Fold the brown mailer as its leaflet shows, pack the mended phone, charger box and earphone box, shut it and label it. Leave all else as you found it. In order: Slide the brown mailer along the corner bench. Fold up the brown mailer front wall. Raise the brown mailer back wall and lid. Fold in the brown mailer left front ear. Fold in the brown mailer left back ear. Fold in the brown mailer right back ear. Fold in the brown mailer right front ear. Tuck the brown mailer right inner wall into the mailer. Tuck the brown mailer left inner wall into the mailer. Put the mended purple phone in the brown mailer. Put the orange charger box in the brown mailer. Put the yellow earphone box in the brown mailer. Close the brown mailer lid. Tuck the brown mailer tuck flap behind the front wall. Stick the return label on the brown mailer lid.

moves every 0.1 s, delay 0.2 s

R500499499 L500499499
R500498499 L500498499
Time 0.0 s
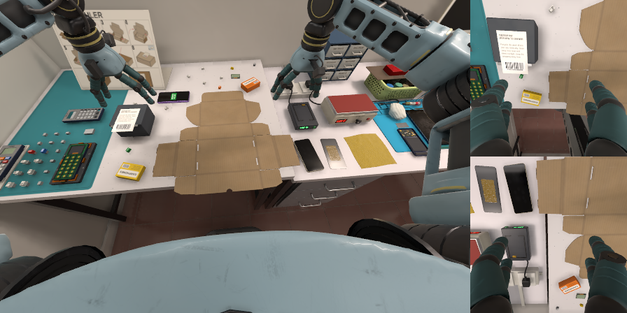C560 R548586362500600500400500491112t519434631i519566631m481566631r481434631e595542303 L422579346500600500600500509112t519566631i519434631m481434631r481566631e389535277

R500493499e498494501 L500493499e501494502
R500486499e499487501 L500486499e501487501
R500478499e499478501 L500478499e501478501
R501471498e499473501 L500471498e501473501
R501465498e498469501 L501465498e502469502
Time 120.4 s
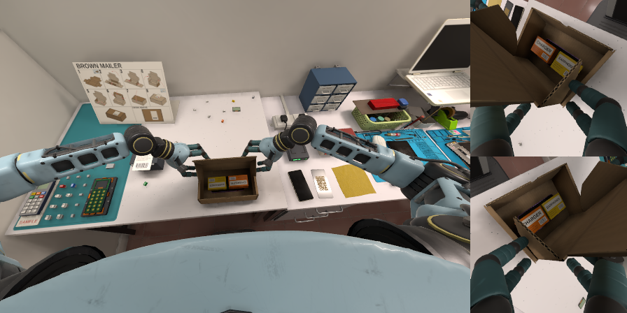C560 R516634322442582502426447541060t519462631i519538631m481537631r481463631e610582278 L467634318557581512434554447059t519538631i519463631m481463631r481537632e380565264

R494521486512479497500t500497500i500503500m500502500 L508521487511521504500i500496500m500498500r500502500e506505509
R494521487511479496500 L508521489510520506500i500498500
R496516491507485497500t500501500 L506516492507515505500t500500501
Rt500502500i500499500 Lt499498501i500501500
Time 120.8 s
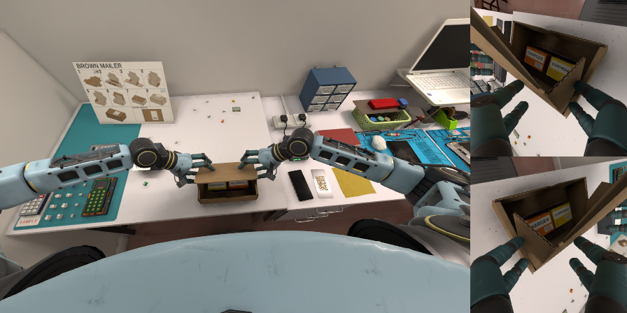C560 R514641318443582500419443516070t519457631i519544631m481541631r481460631e609583277 L469641314557582510423557471071t519544630i519457631m481460631r481540631e381567265

Ri500498500 L501503498501503501500t500495501i500504501m500504500r500496500
Ri500497501 Lt500491500i500510500m500509499r500490499
Lm500509499r500491499
Ri500497501 Lt500493499i500511499m500508499r500492499
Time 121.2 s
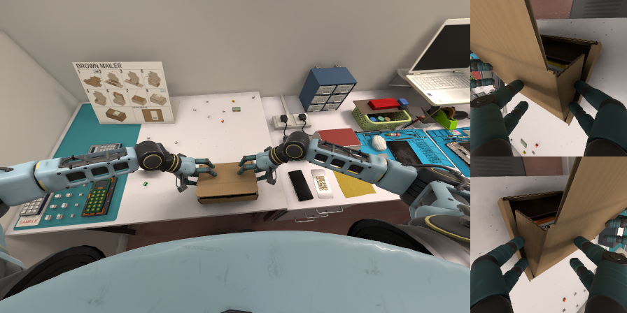C560 R513643316444583498418444508068t519459631i519543631m481541631r481460631e609584277 L470643313556583508420556478068t518542631i519458631m481463631r481537631e382567267

Ri500496500 L501499499t500493499i500511499m500506499r500493499
Lt500495500i500509500m500503500r500494500
R500500499501500499500i500496500 Lt500498500i500506500m500499500r500497500
Ri500496500 Lt500500501i500504500m500497500r500499500
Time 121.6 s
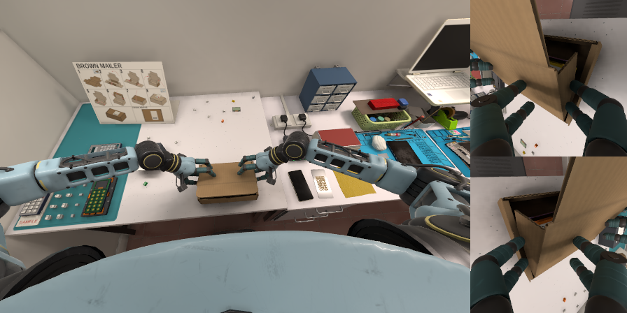C560 R513643316444583498418444508067t519459631i519542631m481541631r481460631e609584278 L470643313556583508420556478059t518536630i519461631m481471630r481533631e382567267

Lt500501500i500503500m500496501
R501502496499501496500t500493500i500504500m500507500r500492500 L498497500i500501500m500499500r500499500
R503504491497504489500i500506500 L494493503t500499500i500500501m500502500r500499500
R504507486496506482500i500506500 L491486508t500501500i500498500m500500499r500502500
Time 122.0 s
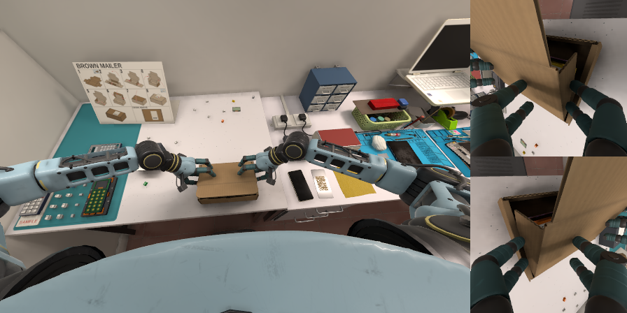C560 R513643316444583499417444508067t519459631i519542631m481541631r481460631e609584278 L470643313556583508420556478060t518537631i519461631m481469631r481534631e382567267

R504508483496508478500i500505500 L492479514t500502500i500495500m500497500r500504500
R504507483496508476500t500492500i500512500m500509500r500491500 L501480521499503501500t500509500i500489500m500485501r500512500
R504506485496509476500i500512500 L514489527497507503500i500493500m500485501r500511500
R503504487496509476500i500510500 L526499533495510504500m500488500
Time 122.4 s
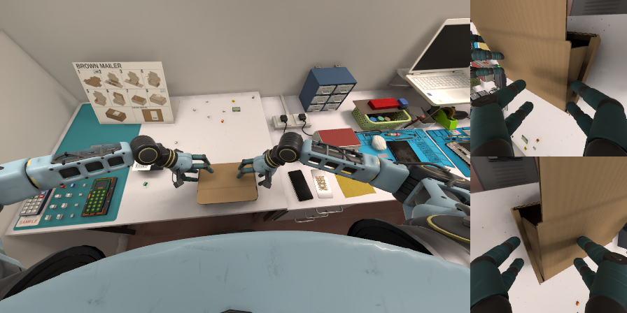C560 R515646312463593498408464517085t519450631i519551631m481549631r481451631e605586281 L467637317555583508420556478068t518541631i519457631m481465631r481539631e382565267

R503503489496510476500 L533506536495512504500r500504500
R502502490496511477500 L537509537495512504500
R501501490496513480500 L537512535496512504500
R499501490496515483500t500496500i500502500m500504500r500496500 L537515533496510504500
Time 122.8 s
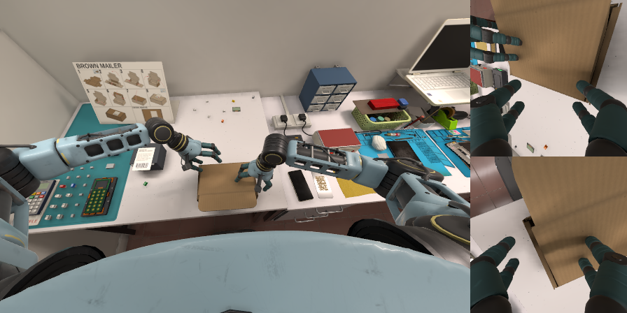C560 R517647308484599496405486527100t519445631i519561631m481555631r481445631e599589285 L475638326553585498416552484078t518547631i519453631m481454631r481546631e389567277

R497501490496517487500 L537518530497507503500
R495501490496519491500 L536522527499504502500e555512526
R493501490497522494500i500499500 L534526524500502501500
R492501490497524497500 L529529519
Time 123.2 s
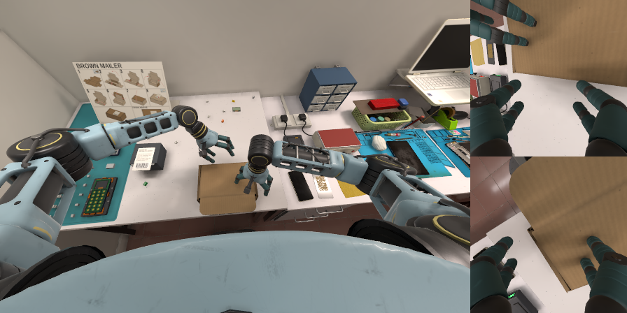C560 R517647305501600493410504542105t519441631i519562631m481559631r481442631e591592289 L487643337549586487413548491078t518547631i519453631m481453631r481547631e407572291

R490501490498525498500i500499500 L522531512
R489501491498526499500 L513530505
R487501492499526499500i500499500 L506529498
R487501493500526499500 L502524494
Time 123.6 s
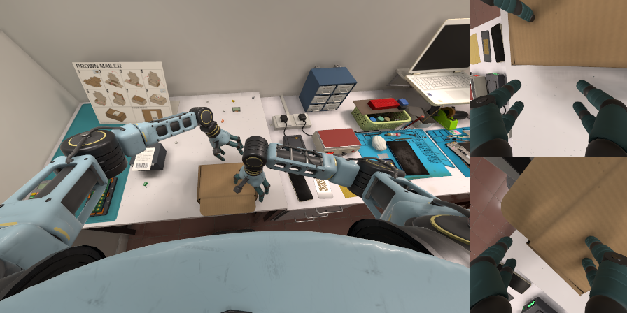C560 R514647302502599489426509567103t519441631i519560631m481560631r481441631e586596288 L497654343548587486412548493078t518547631i519453631m481453631r481547631e425578295

R485502494500525499500m500498500 L500518491
R485502494500525498500i500501500 L500512491
R485502494500526498500m500498500 L500509490
R485502494502525498500m500498501 L500506492
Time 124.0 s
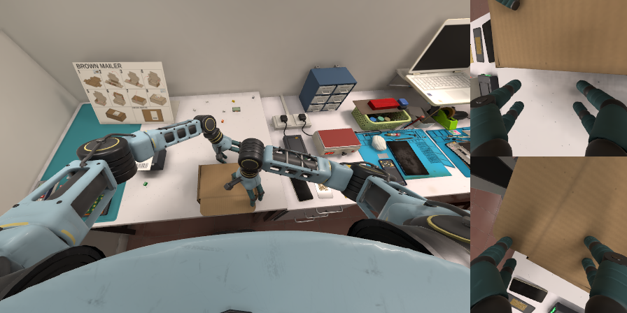C560 R509648300500599489448509585102t519441631i519559631m481560631r481441631e583599287 L497661342548587487412547493078t518547631i519453631m481453631r481547631e427582294

R487504494505522499500
R488505494507520499500m500497501
R489506493508518499500e492507496
R490507494510517500500 L500499498
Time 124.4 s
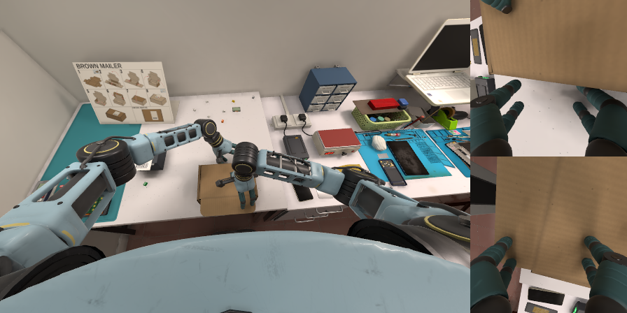C560 R506648299499600492470507595102t519441631i519559631m481560631r481441631e580602285 L498662340548587487412547493078t518547631i519453631m481453631r481547631e426582294

R491507495512514500500
R493508496514510501500
R496509497516506501500m500501500
R498510499518503502500r500501500
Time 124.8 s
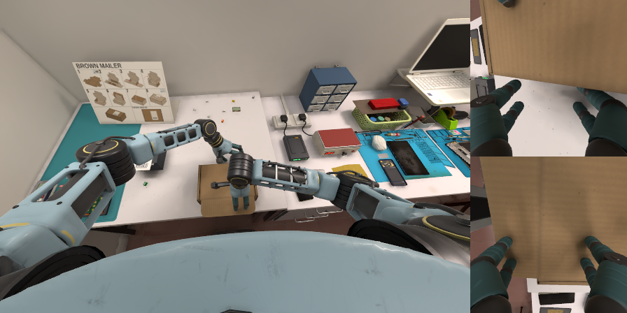C560 R502651298500600506489494599103t519441631i519559631m481558631r481440631e577604283 L498662340548587487412547493078t518547631i519453631m481453631r481547631e426582293

R499511502520501502500
R498511504521500502500t500501501
R498511506522500502500
R499508500519500502500t500501501
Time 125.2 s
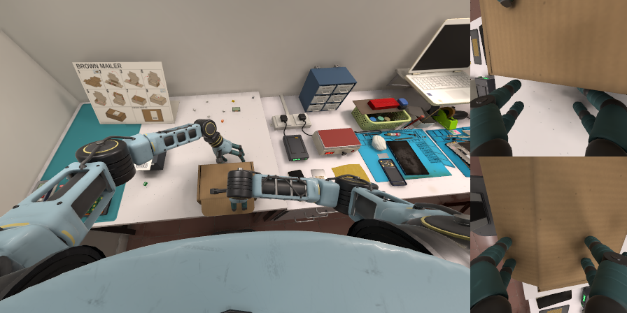C560 R502653299498597525491474596103t519440631i519559631m481559631r481440631e578605281 L497662340548587487412547493078t518547631i519453631m481453631r481547631e426582294

R501504489514500502500t500502501
R502502479509500501500r500503501
R503500473t500503501e501505491
R503497469504500500500t500502500e500504491
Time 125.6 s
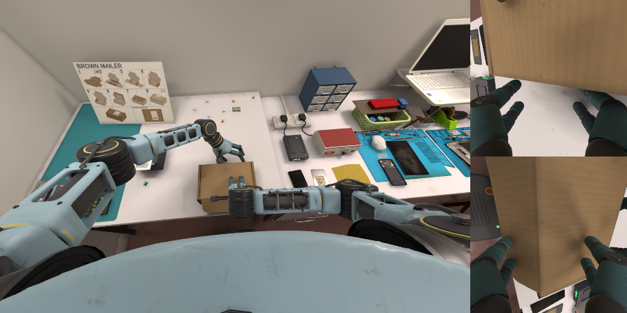C560 R502654298496592540492460591103t518440631i519559631m481559631r481440630e580606279 L498662340548587487412547493078t518547631i519453631m481453631r481547631e426582294

R503495468e499504491
R502494474e498504492
R501496486t500499500i500499500r500499500e498502497
R500498500498500500500i500499500
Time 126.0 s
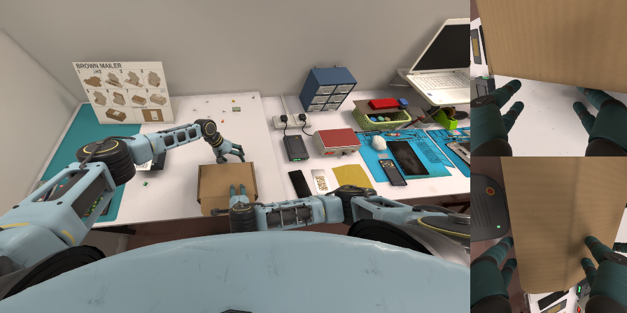C560 R503653287496590544492456590101t518443632i519560631m481559631r481442631e580608275 L498662340548587487412547493078t518547631i519453631m481453631r481547631e426582294

R499499512496500501500t500499500
R499498517494497504500
R500497514495494508500
R501495509497491513500
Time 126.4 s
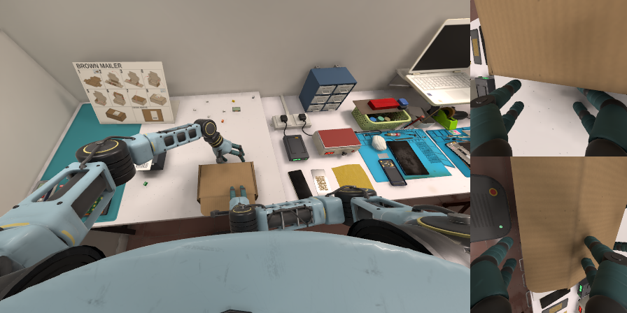C560 R502653288496591541492458591101t518441632i519559631m481559631r481441631e580608275 L498662340548587487412547493078t518547631i519453631m481453631r481547631e426582294

R502494505498490516500
R503494503499489518500
R502494503499488518500
R502494503499488518500
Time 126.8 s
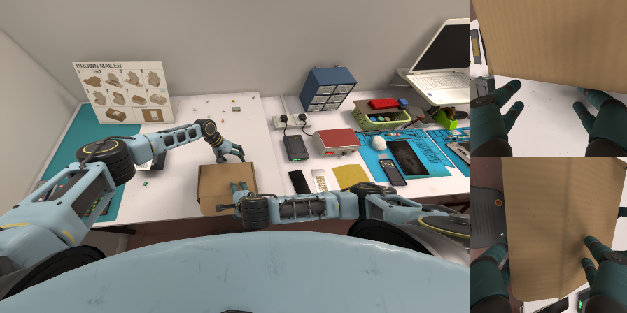C560 R502651291477590536489461591101t518441632i519559631m481559631r481441631e591602276 L498662340548587487412547493078t518547631i519453631m481453631r481547631e426582294

R501493504499488518500
R502494504499488518500
R501494504499488517500
R500494505500489513500r500502501
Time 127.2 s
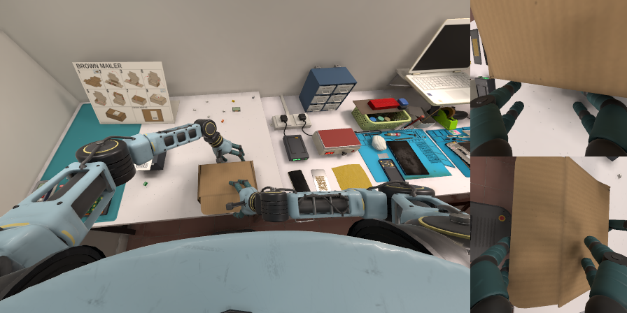C560 R502649292457585531485460590101t518441632i519559631m481559631r481440631e600596274 L498662340548587487412547493078t518547631i519453631m481453631r481547631e426582294

R497494506502489506500r500503501
R494494507505489497500r500504501
R491494508507489490500r500505501e485500523
R489494509508489486500r500506502
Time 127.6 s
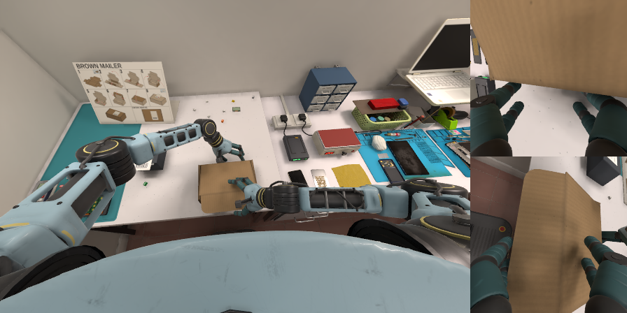C560 R501647294444579524478457587101t518441632i519559631m481559631r481438630e607589274 L497662340548587487412547492078t518547631i519453631m481453631r481547631e426582294

R489495509508488485500r500507502
R489494510507487488500
R491493510506484492500r500508503
R492493511505482495500r500509503
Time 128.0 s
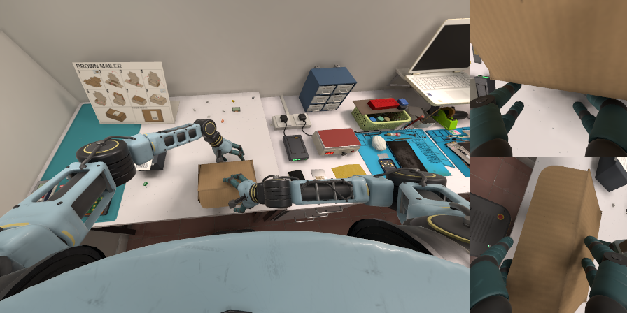C560 R499646296452584525463455581101t518441632i519559631m481560631r481438630e602590280 L497662340548587487412547492078t518547631i519453631m481453631r481547631e426582294

R492493512503481497500 Li500499500
R491496513502482495500r500510503
R490499515501484490500i500493503m500497501r500510503
R489503513501488485500i500490504r500510503
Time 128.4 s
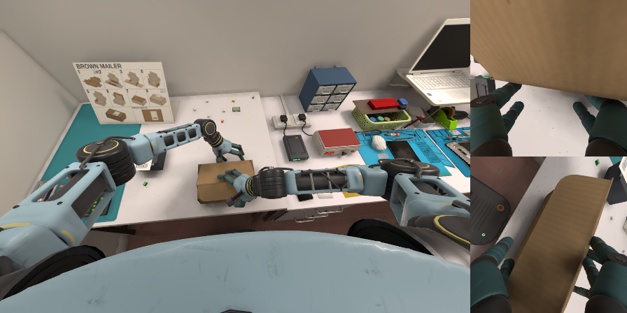C560 R496643299452585521447453571108t518441632i519566629m481561631r481438630e599588285 L497662340548587487412547492078t518548631i519454631m481453631r481547631e426582294

R490505508501492482500i500486505 Lt500499501i500498500
R492507503501496481500i500482506m500496501r500511503
R493508500502498480500i500480506r500513503
R495508497502499481500i500482504m500499500r500513502
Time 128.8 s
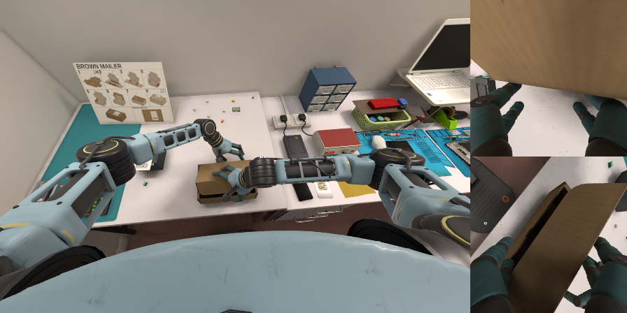C560 R494644303462591517434460564109t518441632i519567629m481559631r481438631e590587293 L497662340548587487412547492078t518547632i519453631m481453631r481547631e426582294

R495507493503500481500i500484503 Lt501499500
R497505493503501484500i500488502m500501500r500509501
Rr500507501 Lt501500499
Ri500492502r500506501 Lt500500499
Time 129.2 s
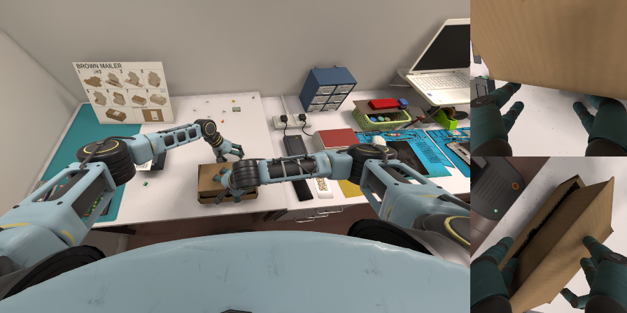C560 R493646302480596520428472563098t518441632i519556632m481558631r481445632e580589297 L497662340548587487412547492078t519547632i519453631m481453631r481547631e426582293

Rr500505501
R500501499i500494502r500504501
Li500499499
Ri500495501r500503501
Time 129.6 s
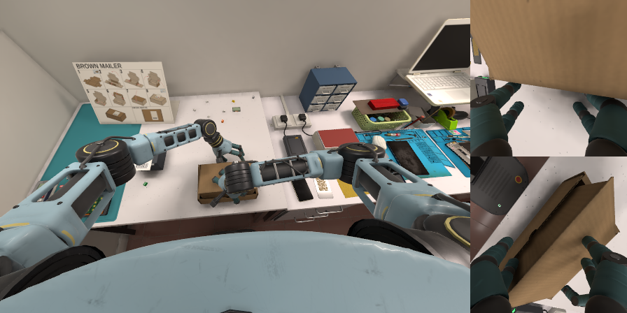C560 R493646301484596521428474564098t518441632i519556632m481559631r481444632e577590298 L497662340548587487412547492078t519547631i519453631m481453631r481547631e426582293

hold
Ri500496500r500503500
Ri500497500r500503500 Li500499500
R500501499t500494500i500503501m500505500r500497501 L500497499t500504500i500496500m500497500r500504500
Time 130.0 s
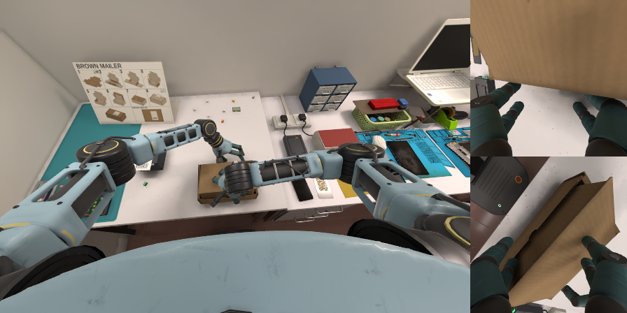C560 R493646301484596521428474564098t518441632i519555632m481559631r481443632e577590298 L497662340548587487412547492078t519547631i519453631m481453631r481547631e426582293

R499501497498499497500i500505501r500496501 L499489506i500495500
R498502494496500495500i500506501r500496501 L499479512t500493501i500506501m500507501r500494500
R497503493494501494500i500505500r500497500e486499505 L497465513501499500500t500487500i500513500m500513500r500489499e494482508
R497504492493503493500i500503500r500498499 L493456508501497500500t500488500r500489500e480477505
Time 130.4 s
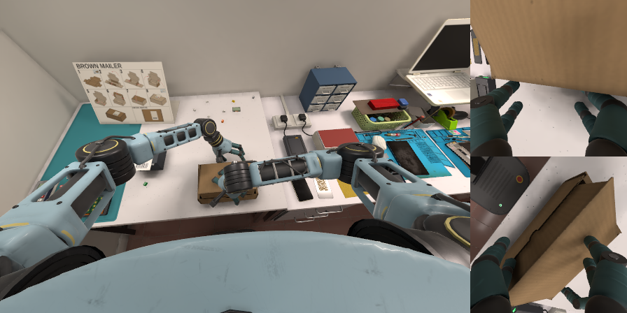C560 R493646301486597520427476564109t518436631i519561632m481563631r481439632e576590298 L497660342548587487412547493081t519548631i519451631m481453631r481548631e426581294

R498505494490504492500i500501500r500498499 L480459499503492499500t500489500i500512500m500511500r500488500e459477497
R498506495488506490500r500499499 L468468491505486497500t500488500i500512500m500512500r500488500e444481486
R499508497485507489500i500499500 L457478486506481496500t500488500i500512500m500512500r500488500e435484475
R500509498484508488500 L452483483507478495500t500488500i500512500m500512500r500488500e435486467
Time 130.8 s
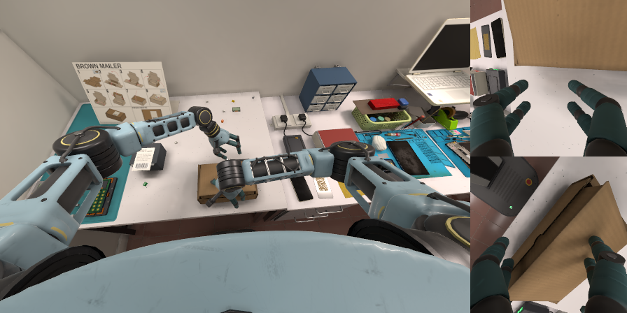C560 R492648298495599510428489569112t518435631i519565632m481564631r481436631e571590299 L492647343549587494413548488048t519531631i519467631m481467631r481534631e415574294

R501507499488507491500 L450485483507477495500t500495500i500510500m500505500r500489500e439485462
R502502499493504495500t500504500i500495500m500496500r500505500 L450486483508477495500t500495500i500505500m500505500r500495500
R503490499497502498500 L451487482508477495500t500498500i500501500
R505479501498502499500t500504499i500495500m500495500r500505500 L451487482508476495500t500494498i500506498m500508498r500494498
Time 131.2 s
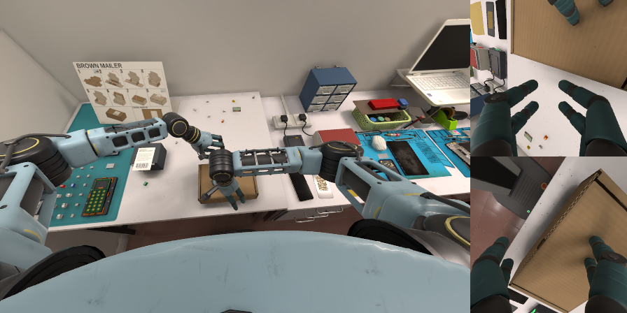C560 R493650298505600497433506574112t518436632i519566631m481564631r481436631e567591300 L479642339552584512420553473027t519522631i519478631m481477631r481522631e400570286

R511475507496506500500t500504500i500495500m500495500r500504500 L451488481508476495500t500499500i500501500m500501500r500499500
R518478514494511500500t500504500i500495500m500495500r500504500 L450490481507476495500i500501500m500501500r500499500
R527484521490516500500t500505500i500495500m500495500r500504500 L449493480508477495500
R533488525488519500500t500504500i500495500m500495500r500504500 L447496479508477495500
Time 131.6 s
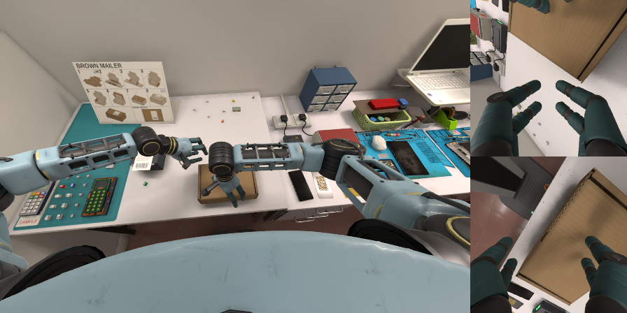C560 R495643300505600492438510578100t518442631i519558631m481558631r481444631e569589301 L460638334550579536435562456021t519518631i519481631m481481631r481519631e381565265

R537491528486520500500t500504500i500495500m500496500r500504500 L445500477508477496500
R538492528486521500500t500504500i500495500m500496500r500504500 L443503475508476496500
R538492528486522500500t500504500i500495500m500495500r500504500 L441506474508476496500
R538492528487522500500t500504500i500495500r500504500 L440508473508476496500
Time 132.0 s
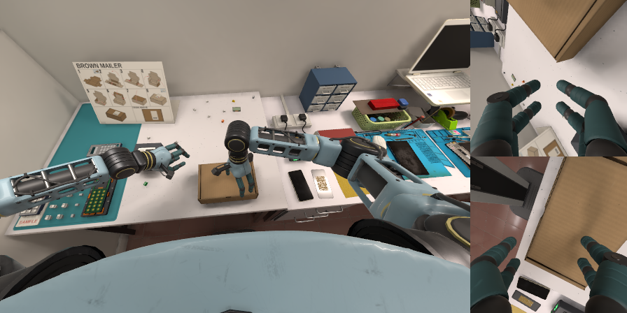C560 R505640307503598478453520586090t518447631i519553631m481553631r481447631e576588300 L444637328543573553449568448022t519519631i519481631m481481631r481519631e375562250

R538493528487521500500t500504500i500495500m500495500r500504500 L441509473508477496500
R537493528487521500500t500504500i500495500m500495500r500504500 L443509473508478496500
R538493528486521499500t500504500i500495500m500495500r500504500 L444509474508478496500
R537493527487520499500t500504500i500495500m500495500r500504500 L444509474509477495500
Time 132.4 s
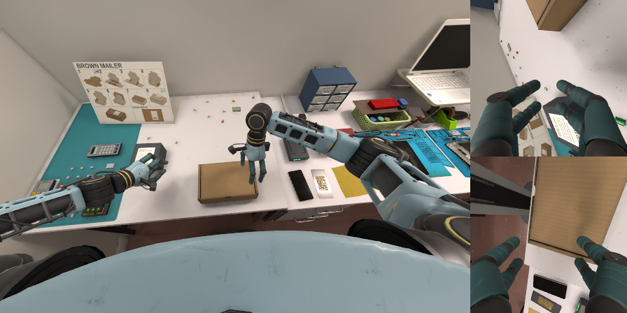C560 R516638317495593464475534591079t518452631i519547631m481548631r481452631e585586298 L424640320529566569467575442022t519519631i519481631m481481631r481519631e373556235

R527494519490515500500t500504500i500495500m500495500r500504500 L451511477509477495500
R516497510t500505500i500495500m500495500r500504500 L460514481509477495500
Rt500504500i500495500m500495500r500504500 L476520487509477495500
Rt500505500i500495500m500495500r500505500 L487524492509477495500
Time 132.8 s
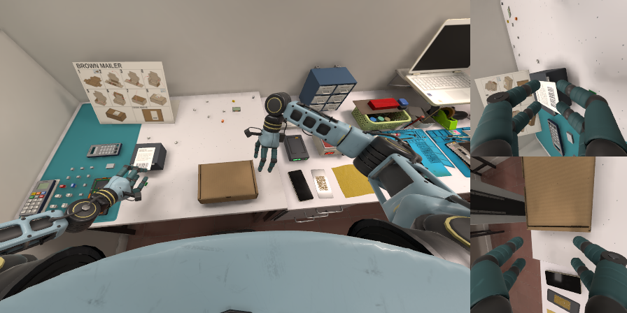C560 R527635325486587452495548588067t518458631i519541631m481541631r481457631e589584297 L404644311511557581488582444022t519519631i519481631m481481631r481519631e372551228

Rt500505500i500495500m500495500r500505500 L496520496506482497500
Rt500505500i500495500m500495500r500505500 L500512498
Rt500505500i500495500m500495500r500505500
Rt500505500i500495500m500495500r500505500
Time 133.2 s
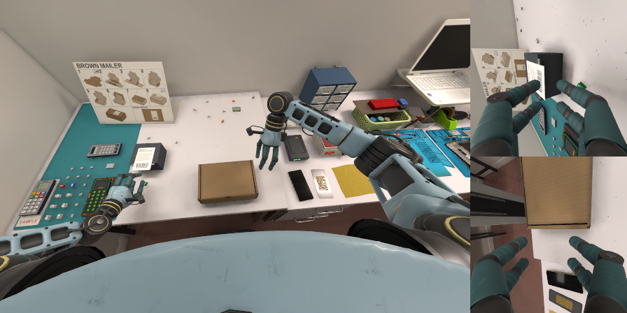C560 R527635325486587452495548588056t518464631i519536631m481536631r481462631e589584297 L400650310496550586503586450022t519519631i519481631m481481631r481519631e373558233

Rt500505500i500495500m500495500r500505500
Rt500505500i500495500m500495500r500505500
Rt500505500i500495500m500495500r500505500
Rt500505500i500495500m500495500r500505500
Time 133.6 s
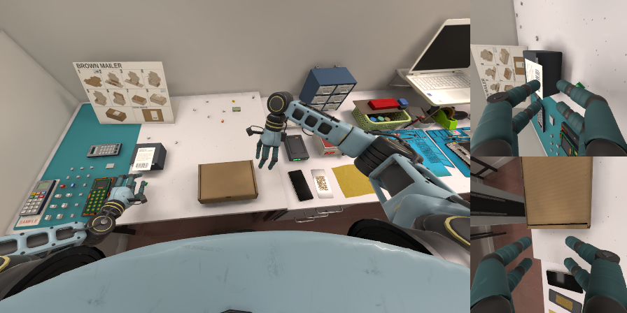C560 R527635325486587452495548588044t518470631i519530631m481530631r481468631e589584297 L400650310495550586503586450022t519519631i519481631m481481631r481519631e373559233

R501499500t500506500i500495500m500495500r500505500 L501499501501500500500
Rt500506500i500495500m500494500r500506500
Rt500506500i500494500m500494500r500506500
Rt500506500i500494500m500494500r500506500
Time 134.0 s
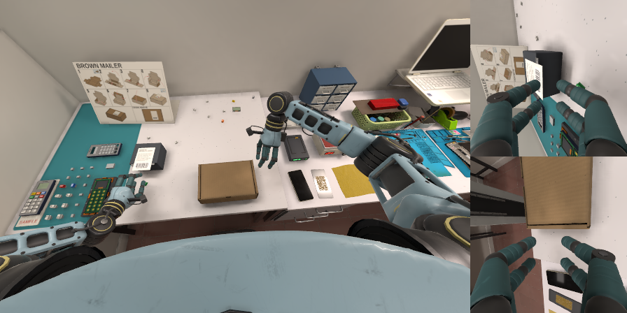C560 R527635325486587452495548588031t518477631i519525631m481525631r481473631e589584297 L400650310495550586503587450022t519519631i519481631m481481631r481519631e373559233

Rt500506500i500495500m500494500r500506500
Rt500506500i500494500m500494500r500506500
Rt500506500i500495500m500494500r500506500
Rt500506500i500494500m500494500r500506500
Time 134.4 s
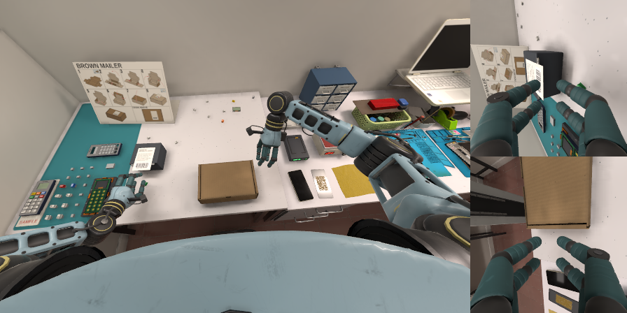C560 R527635325486587452495548588018t518484631i519518631m481517631r481480631e589583297 L400650310495550587503587450022t519519631i519481631m481481631r481519631e373559233

Ri500494500m500494500r500506500
Rr500506500
Rt500503498i500496498m500495498r500505498 L500501503
Rt500500499i500499500m500499500r500503500 L500504511
